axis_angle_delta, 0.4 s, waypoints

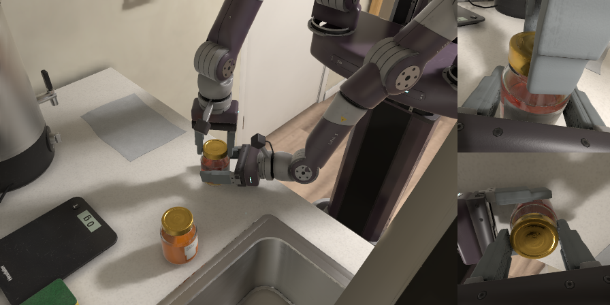R 533 -158 98, -1 -1 -100, 65 -76 0, 58. L 538 -169 41, 52 -83 -21, -85 -53 0, 72. Camera 992 322 696, -53 -51 -68, -70 71 2

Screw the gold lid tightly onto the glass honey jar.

right position: 0.0 -0.1 -0.1; rotation: 0.09 -0.01 -1.00 5.9; gripper: 7.9
left position: 0.3 -0.1 -0.2; rotation: 0.09 -0.04 1.00 2.8; gripper: 6.3
